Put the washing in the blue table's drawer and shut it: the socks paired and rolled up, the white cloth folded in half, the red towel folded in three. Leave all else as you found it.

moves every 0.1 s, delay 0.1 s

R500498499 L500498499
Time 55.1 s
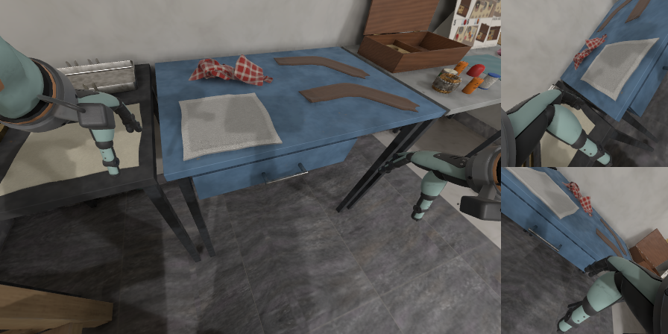C550 R572571295500600500491500600081t513490603i518589604m503590605e634545231 L453556303500600500509500400081t513510603i518411604m503411605e386531255 E494526

R500495498e500492499 L500495498e501495499
R500488497501500500500e500479495 L500488497501500500500e500483493
R500479497e500464491 L500479496e501472489
R500474496501500500500e499452490 L500473496501500500500e502467488
R500472497e498448490 L499472498e503466489
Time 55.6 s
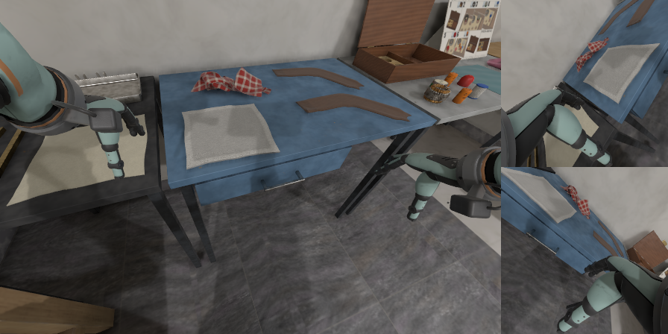C548 R571573299500600501491499600081t513490603i518589604m503590605e634545233 L453557306500600501509501400081t513510603i518411604m503411605e386531256 E494526

R500472499e497451492 L499473499e503470490
R500478500e496457494 L499479500e503477493
R500483500e496459494 L500483500e503480494
R500483499e495456494 L500483499e503480494
R501479498e490441491 L499480499e503479494
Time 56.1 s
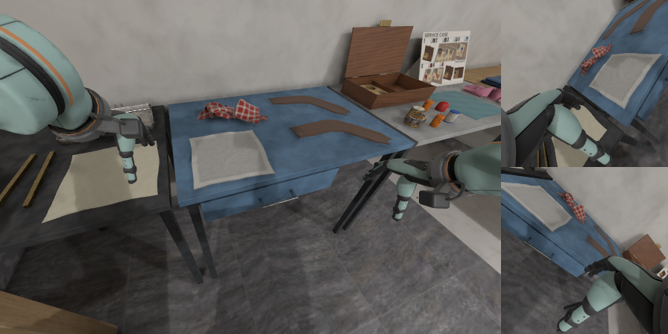C543 R570578310500600501490499600081t513490603i518589604m503590605e631533239 L451562316500600501510501400081t513510603i518411604m503411605e387530260 E494526

R502478498e480420487 L499479499e503478494
R501480497e474421490 L499482499e503479495
R500481498e475436496 L499484500e504481495
R499485500e477447502 L499486501e504481495
R500490500499500500500e479458506 L500491501499500500500e503484496
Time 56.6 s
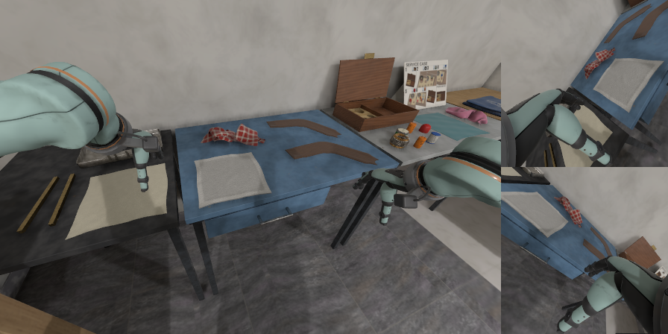C538 R569584320500600501490499600081t513490603i518589604m503590605e618512245 L450568326500600501510501401081t513510603i518411604m503411605e388534266 E494526

R500497499e486477506 L500498500e502493499
R500500500
L500499500
hold
hold
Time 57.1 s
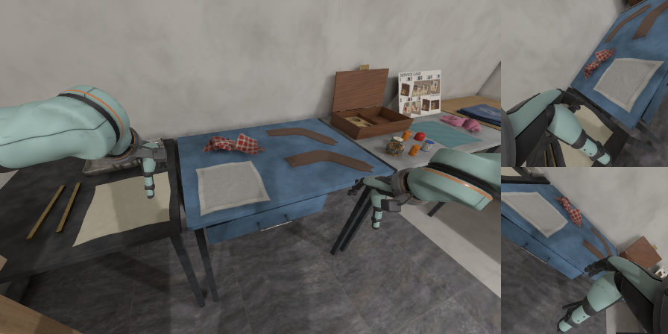C538 R569588322500600500491500600081t513490603i518589604m503590605e615510248 L450572329500600500510500400081t513510603i518411604m503411605e388535267 E494526

L500500499
L499504501t500495501i500503501m500502500
L499508504t500498501i500502501
L499510505500501500500i500501500m500501500
L499511504t500493502i500506502m500505501
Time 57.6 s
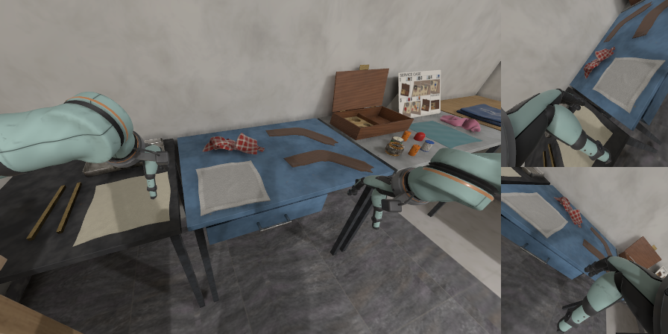C538 R569587322500600500490500600081t513490603i518589604m503590605e615510248 L450576331500600500509500400081t513508604i518413605m503412605e388537268 E494526

L499511504501501499500t500493500i500504500m500505500
L498512505t500494500i500502500
L498511506500501500500i500502499m500504499
L498511507t500498500i500505499m500505500
L499510507500501500500t500495500m500505500
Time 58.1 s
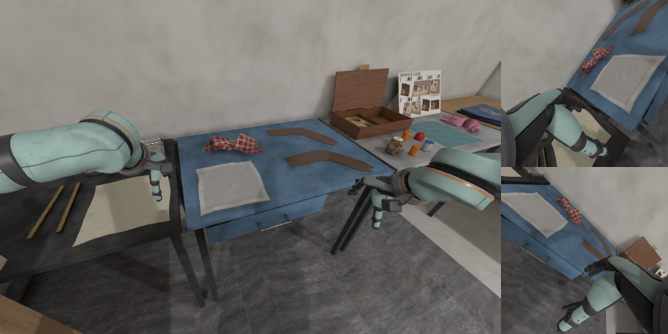C538 R569587322500600500490500600081t513490603i518589604m503590605e615510248 L449583334500600500508500400068t513501604i517422607m504419605e388542269 E494526

L498509506m500505500
L498508506501501500500i500504499m500505500
L498508506t500496500i500501499m500505500
L498508506500501500500t500496500i500502499m500505500
L499508507500502500500t500496500i500503500m500505500
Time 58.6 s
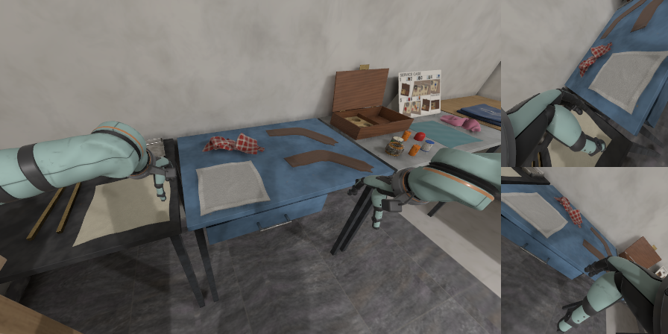C538 R569587322500600500490500600081t513490603i518589604m503590605e615510248 L448589339500600500506500400055t513494605i517427605m504426605e389546271 E494526

L498509508t500496500i500505500m500505500
L498509507t500496500i500506500m500505500
L498508507501501500500t500494500m500505500
L498509508t500496500i500505500m500505500
L498509508500501500500t500496500i500505500m500505500
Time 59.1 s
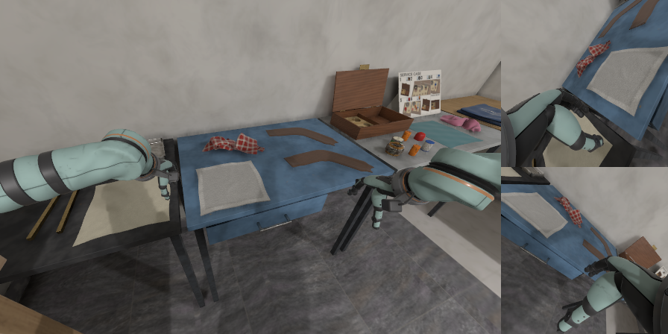C538 R569587322500600500490500600081t513490603i518589604m503590605e615510248 L447594343500600500504500400043t513489605i517433605m504433605e390550272 E494526

L499506506t500496500i500505500m500505500
L499504504t500496500i500505500m500505500
L499502502t500496500
Lt500499500i500501500m500501500
Lt500494499i500504500m500502500
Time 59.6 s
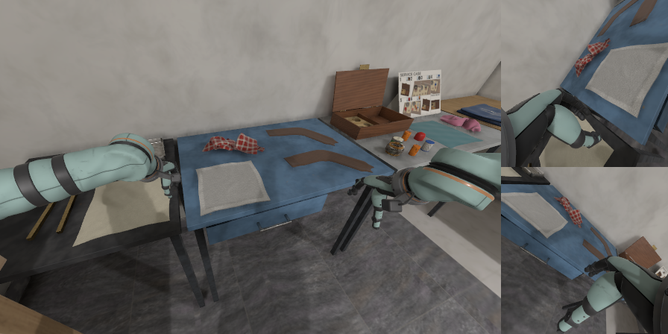C538 R569587322500600500490500600081t513490603i518589604m503590605e615510248 L447598346500600500503500400031t513483605i517440605m504440605e391553273 E494526

Lt500499500i500501500m500501500
Lt500494499i500504499m500502499
Lt499500500i500499500m499500500
L500497498m500499500
hold
L500497498t500501500
hold
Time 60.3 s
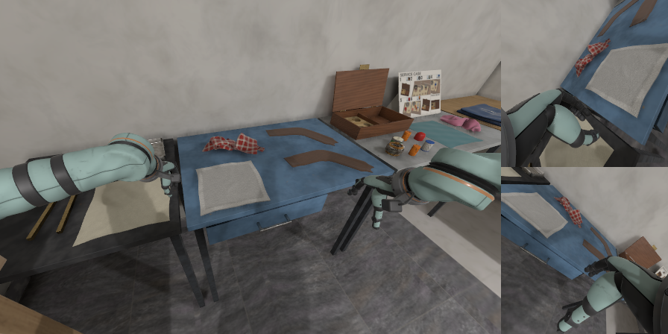C538 R569587322500600500490500600081t513490603i518589604m503590605e615510248 L447597346500600500503500400027t512480604i517441605m504440605e391552273 E494526

hold
hold
hold
R498498498500501503500
R496497497499504507500e501501500
R493495496497507513500e501501498
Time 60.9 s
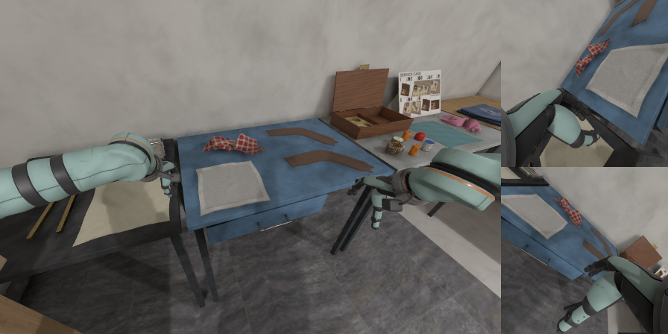C538 R568587322497600500492500600081t513490603i518589604m503590605e615510247 L447597346500600500503500400028t512481604i517441605m504440605e391552273 E494526

R488494495496510518500e504503497
R484491495496513524500e506506496
R482488495494517529500e508507495
R479483496492519535500e509510495
R477477498490521540500e511512494
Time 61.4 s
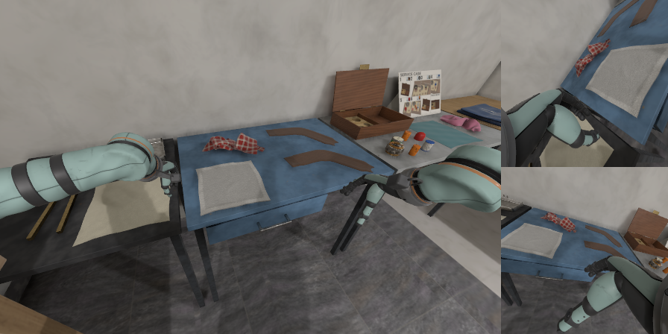C538 R559582320453588497515511598081t513490603i518589604m503590605e619513245 L447597346500600500503500400028t512481604i517441605m504440605e391552273 E494526

R476472501487523545500e512516496
R478466504484525550500e513519497
R482460507481526554500e513522497
R488457509477526558500e513524499
R494457513473525562500e513527503
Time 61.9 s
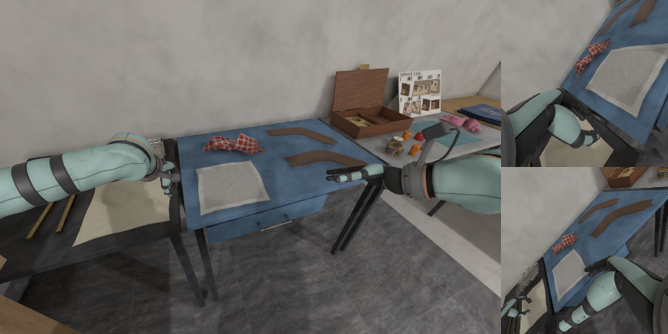C538 R545559325403505522520568571081t513490603i518589604m503590605e626524241 L447597346500600500503500400028t512481604i517441605m504440605e391552273 E494526

R502459517469524565500e511529506
R509467519465523567500
R512478521461521569500
R512491522458518569500e504530518
R508506520454516567500
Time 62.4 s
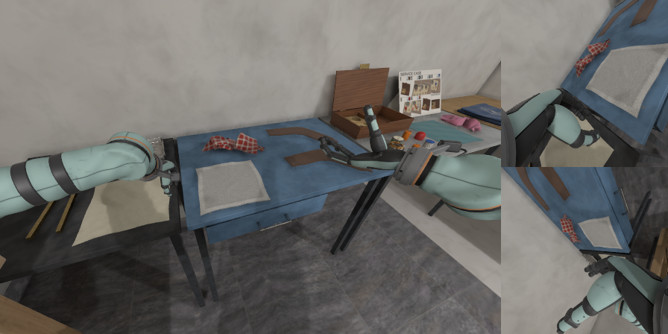C538 R550543337459446574443578525081t513490603i518589604m503590605e630536245 L447597346500600500503500400028t512481604i517441605m504440605e391552273 E494526

R500519515451515565500e496527526
R492532511448515563500e492525530
R487541509448518561500e489525533
R488544507450523555500e485523534 L499499499
R490544506455528548500e482522534
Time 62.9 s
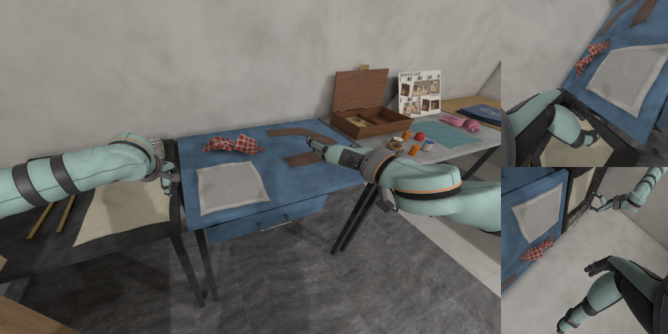C538 R549565347519539590407479529081t513490603i518589604m503590605e626553263 L447597346500600500503500400028t512481604i517441605m504440605e391552273 E494526

R491541503461531541500e480520532
R489538498465532535500e479519530
R487535494469532530500e476518529
R484530491473531525500e474516527
R483525489476530520500e473513526
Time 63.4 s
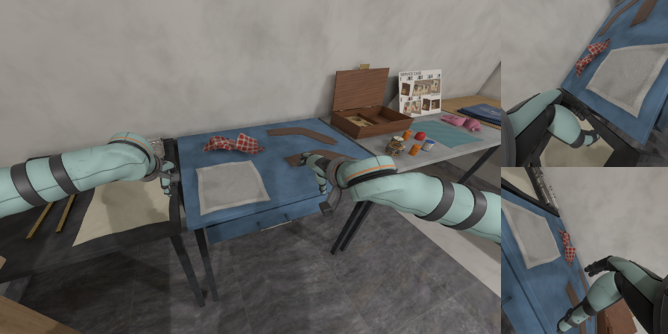C538 R542588344511593534465472589081t513490603i518589604m503590605e614563279 L447597346500600500503500400028t512481604i517441605m504440605e391552272 E494526

R482520487480529514500e472509525
R482516487484526510500e471509522
R483511488488524507500e472508519
R484508488491521505500e473506517
R485505490494518503500e475505515
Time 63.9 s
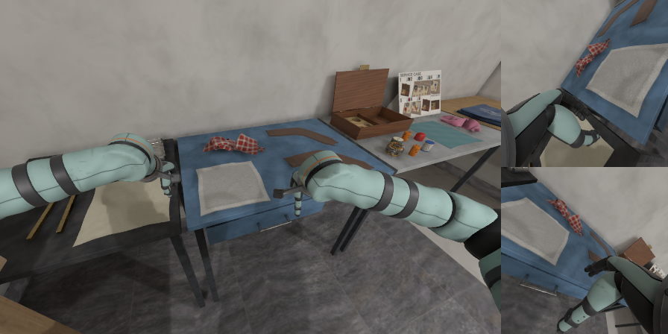C538 R532598337501600503515497599081t513490603i518589604m503590605e599567291 L447597346500600500503500400028t512481604i517441605m504440605e391552273 E494526

R486502492496516501500e476504513
R487500493498513500500e478503511
R489499494500510500500e481502509
R491499495500508500500e484503507
R492498497500507500500e486502506
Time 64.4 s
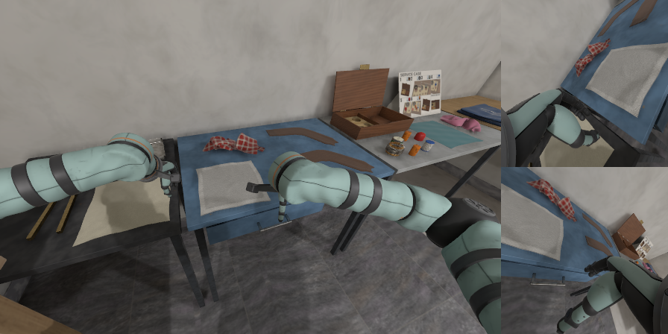C538 R526599334500600499536501593081t513490603i518589604m503590605e590567295 L447597345500600500503500400028t512481604i517441605m504440605e391552272 E494526

R493497497501505500500e489502504
R495497498e492503502
R498498498501501500500e496503501
Re498503500
hold
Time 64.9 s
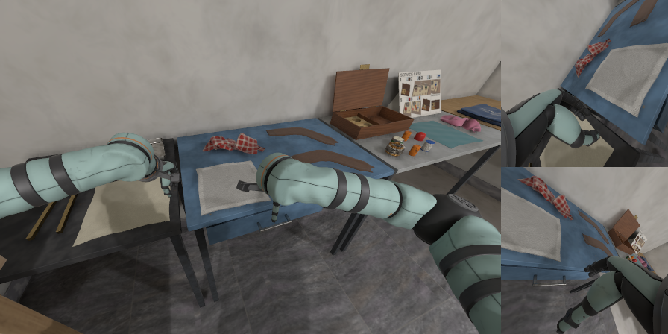C538 R523599333500600500542500591081t513490603i518589604m503590605e585567298 L447597346500600500503500400028t512481604i517441605m504440605e391552272 E494526

hold
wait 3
R501497498
R501496498
hold
hold
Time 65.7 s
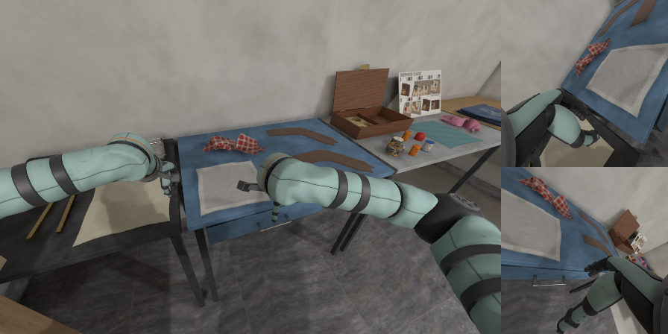C538 R523598333500600500542500591081t513490603i518589604m503590605e586567297 L447597346500600500503500400028t512481604i517441605m504440605e391552272 E494526

hold
B502499500
B506495499
B513491498
B520487498
L503500502500501500500 B526482497
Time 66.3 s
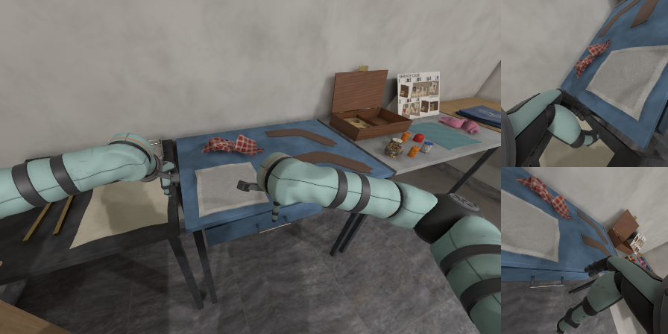C537 R523598334500600501542500591081t513490603i518589604m503590605e587567300 L447597346500600500503500400028t512481604i517441605m504440605e392553276 E494526

B531477496
B536474495
R502498498500500500500 B541471495
B545468495
B548466494
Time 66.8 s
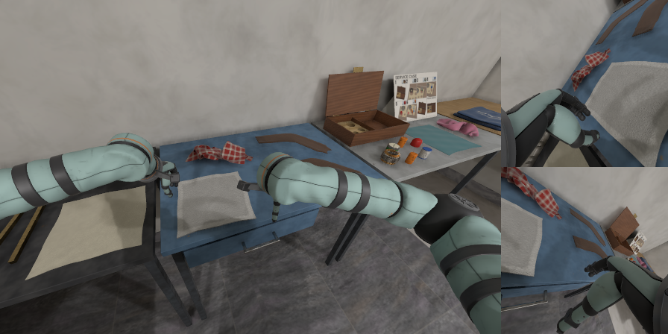C537 R523598333500600500542500591081t513490603i518589604m503590605e588567301 L447597346501600500502500400028t512481604i517441605m504440605e393553276 E494526

B552463493
B554461493
B555461493
B556461493
B557460493
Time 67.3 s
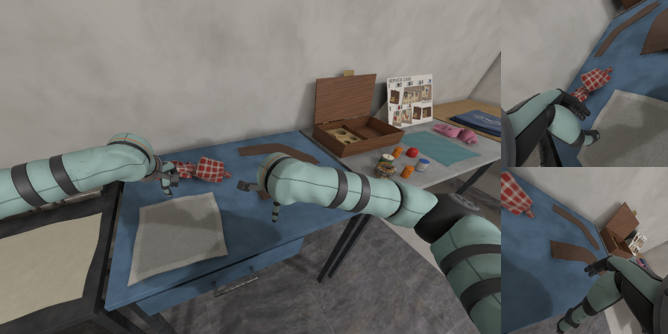C538 R523598333500600500542500591081t513490603i518589604m503590605e588567301 L447597346500600500502500400028t512481604i517441605m504440605e392552276 E494526

B556460493
B554461494
B552463494
B549465494
B545468494
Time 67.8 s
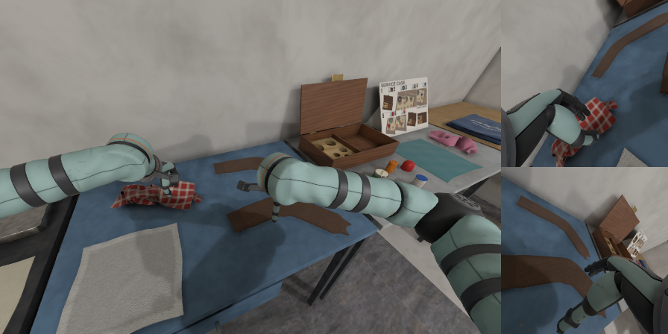C538 R523598333500600500542500591081t513490603i518589604m503590605e587566300 L447597345500600500502500400028t512481604i517441605m504440605e392552275 E494526

B541471495
B537474495
L499498498 B532477496
B526481497
B520486498
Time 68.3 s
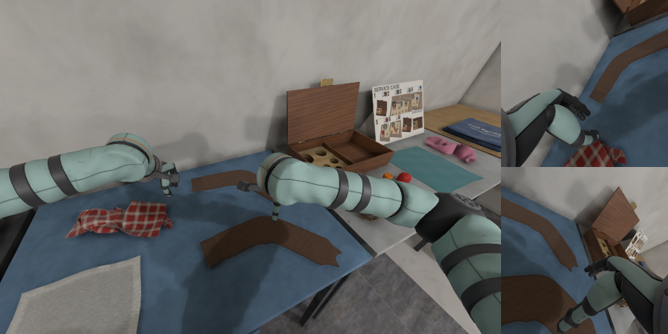C538 R523598332500600500542500591081t513490603i518589604m503590605e586566298 L447597345500600500502500400028t512481604i517441605m504440605e391552273 E494526

R498497497 B514490498
B508495499
hold
hold
hold
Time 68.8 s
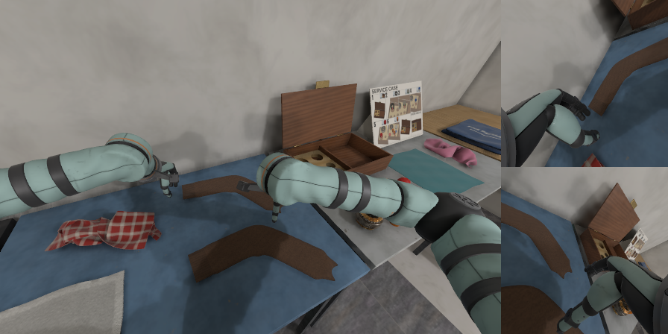C538 R523598332500600500542500591081t513490603i518589604m503590605e585566297 L447597345500600500502500400028t512481604i517441605m504440605e390552271 E494526

hold
hold
hold
hold
hold
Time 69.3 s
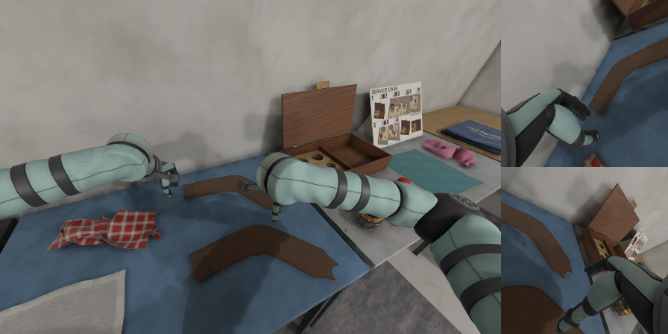C538 R523598333500600500542500591081t513490603i518589604m503590605e585567297 L447597346500600500502500400028t512481604i517441605m504440605e391552272 E494526

E501501
E509514
E523535
E532550
E530546
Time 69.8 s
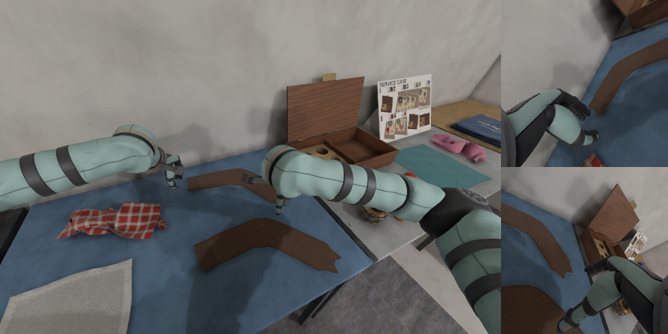C543 R529596332500600500547500588081t513490603i518589604m503590605e589565294 L453595349500600500497500400028t512481604i517441605m504440605e393550279 E497530

hold
hold
hold
hold
hold
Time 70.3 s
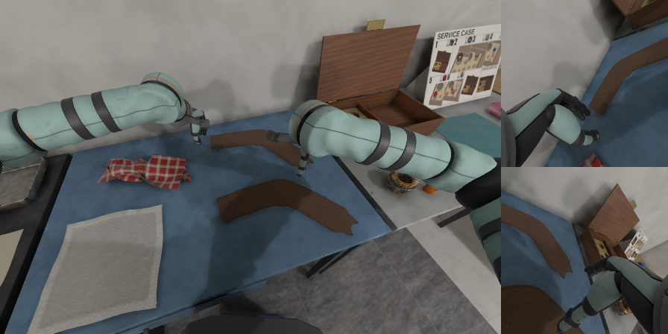C550 R537594331500600500554500584081t513490603i518589604m503590605e595562288 L464593354500600500489500401028t512481604i517441605m504440605e398548289 E502538

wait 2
R501500502t500503501i500498501m500499500 L501501502
R502503506t500507502i500496501m500497500e498505500 L502503506
R502505510t500504501m500495500e498502500 L502505510
R502505512t500504501m500497500e498502501 L502506512
R502505512500499500500t500501500i500498500e497506500 L503506512
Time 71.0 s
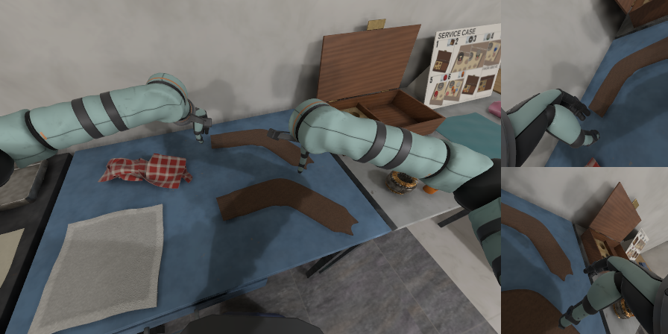C550 R538596336500600500554500584078t513495605i518585605m503586605e594563288 L465595358500600500489500401028t512481604i517441605m504440605e401550291 E502538

R502505512t500504500i500495500m500495500 L502506512
R502505513i500495500 L503505512
R502506512t500504500i500495500m500495500 L503506512
R502506512501499500500t500503500i500496500m500495500 L502506513
R503506512t500503500i500495500m500495500 L502507513
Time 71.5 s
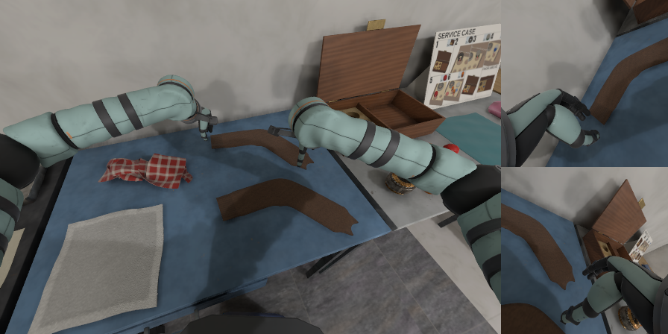C550 R539600343500600499553500585067t513500605i518578605m504580605e592567288 L466600366501600500488500401028t512481604i517441605m504440605e406553294 E502538

R503506512t500503500i500495500m500495500 L502507512
R502506512t500503500i500495500m500495500 L503506512
R502505512t500503500i500495500m500495500 L502506512
R502505512t500505500i500495500m500495500 L502506512
R502506512t500508500i500495500m500495500 L503506512
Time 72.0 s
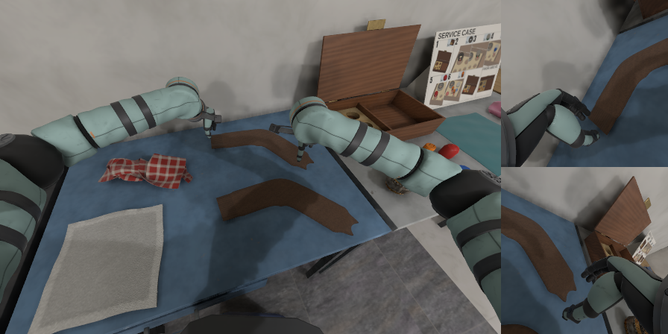C550 R541604350500600500553500585056t513503605i518571605m504573605e590570288 L467604373501600500489500401028t512481604i517441605m504440605e411556296 E502538

R502506512501499500500t500505500i500495500m500495500 L502506512
R503505513t500508500i500495500m500495500 L502506512
R502505513t500505500i500495500m500495500 L503506512
R502505512t500503500i500495500m500495500 L502506512
R502505511t500503500i500495500m500495500 L502506512
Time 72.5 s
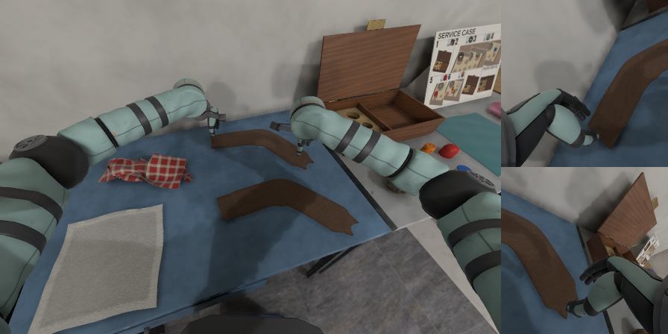C550 R542609359500600500552500585039t513513605i518563605m504565605e586571289 L469609381501600500489500401028t512481604i517441605m504440605e420559299 E502538

R502505510500499500500t500504500m500495500 L502504510
R501503507m500496500 L502503506
R501500503t500501500m500499500 L501501502
Rt500505499i500496500m500498500
R500498498t500503500i500499500m500499500
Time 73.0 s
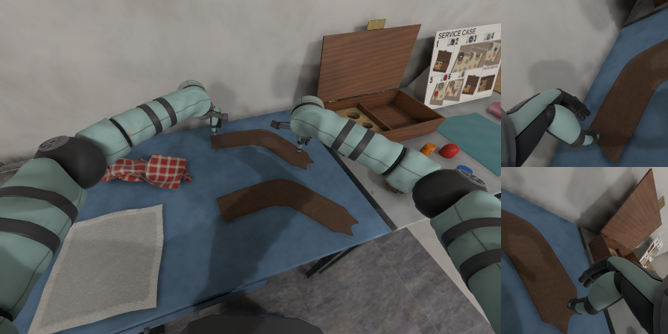C550 R543611362500600500551500586031t513516605i517559605m504560605e584571289 L469611385500600500489500401028t512481604i517441605m504440605e425560300 E502538

hold
R500501499i500502500 L500500499
R500511499 L500510499
R500520499 L500520499
R500522499 L500522499
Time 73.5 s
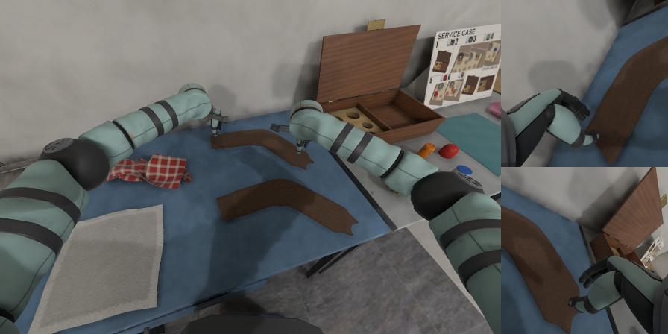C550 R543616363501600500551500586028t513519605i518560605m504559605e584574289 L469616385501600500488500401028t512481604i517441605m504440605e426563299 E502538

R500520499 L500519499
R500514499 L500515498
R500509498 L499510498
R500504498 L500504498
Li500499500
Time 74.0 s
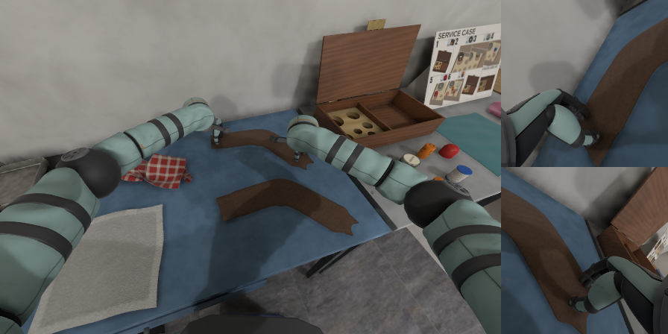C550 R543624363500600500551500586028t513519605i518560605m504559605e583577288 L469624386501600500488500401028t512481604i517441605m504440605e428567299 E502538

hold
Rt499504500i500497500m500497500 Lt500498500i500502500m500502500
Rt499506500i500494500m500495500 Lt500496500i500504500m500504500
hold
R500501499t500506500i500494500m500495500 Li500504500m500504500
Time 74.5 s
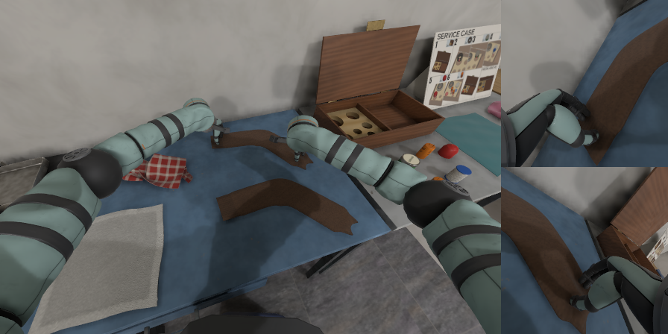C550 R543624363500600500551500586020t513523605i518556606m504556605e583577289 L469624386501600500489501401023t512478604i517443605m504443605e429567300 E502538

Rt500506500i500494500m500495500 L500501498t500497500i500504500m500504500
Rt500506500i500494500m500495500 Lt500497500i500504500m500504500
Rt500507499i500494500m500495500 Lt500497500i500504500m500504500
Rt500507499i500494500m500495500 Lt500496500i500504500m500504500
Rt500507499i500493500m500495500 Li500504500m500504500
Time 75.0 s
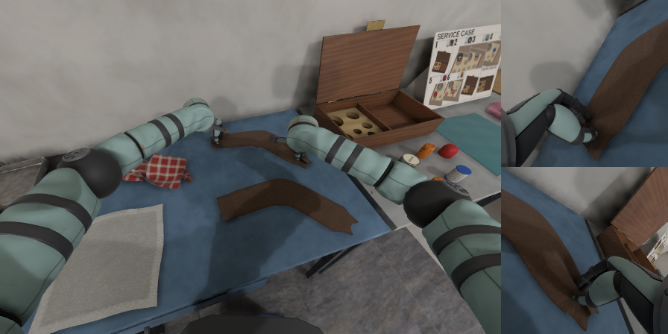C550 R543624363500600500551500586006t512530605i518548606m504549605e583577289 L469624386501600500489500401015t512475604i517448605m504448605e429567300 E502538

Ri500493499m500495500 Lt500496500i500504500m500504500
Rt500505500i500492498m500495500 Lt500496500i500504500m500504500
Rt500505500i500493498m500494500 Lt500496500i500504500m500504500
Rt500501499i500497499m500494499 Lt500496500i500505500m500504500
Rm500493499 Lt500495500i500505500m500504500
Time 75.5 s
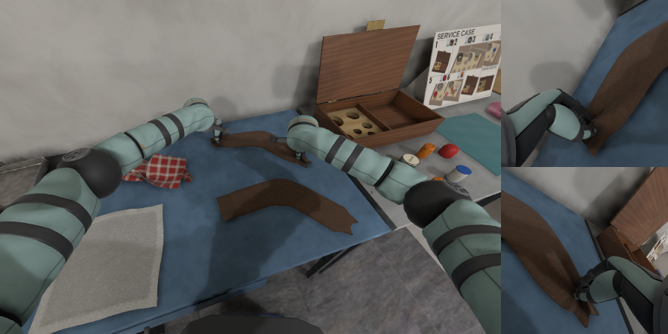C550 R543624363500600500551500586000t512532606i518544606m504543606e583577288 L469624386500600500489500401005t512471604i517454605m504453605e429567300 E502538

Rt501512496i499492497m500496498 Lt500495500i500505500m500504500
Rt502521494i498489496m500495497 Lt500494500i500505499m500505500
Rt503527490i498486494m500494496 Lt500496500i500506499m500505500
Lt500498499m500506499
Ri499485493m501493496 Lt501493498i500504499m500502499
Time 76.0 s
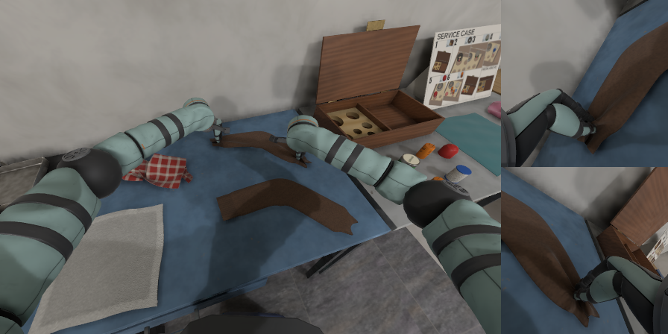C550 R543624363500600500551500586000t512532606i518542605m502542606e583577289 L469623386500600500489500401000t513471606i518458606m504457606e429567300 E502538

Rt503525490 Lt501484495i499508497m500504497
Rt503526490m502493496 Lt502477492i498512495m500506496
Lt502475490i498514493m500508496
Rt503525490
L500502499t502475490
Ri498491496
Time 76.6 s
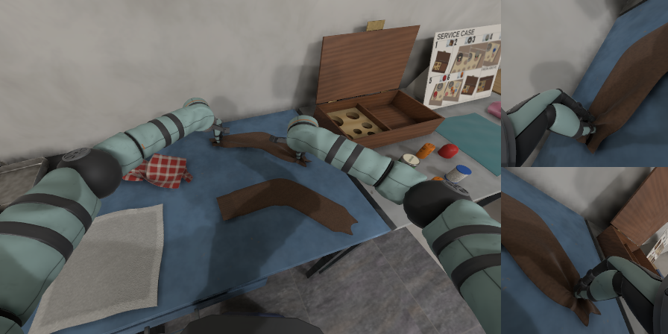C550 R543624363500600500551500586000t512534605i518537603m503543606e583577289 L469623386500600500489500401000t512470605i519458605m502458606e429567300 E502538

R500501500 Li497514494
hold
hold
R500485499i499490495 L500486498i498515493
R501470496 L500470496
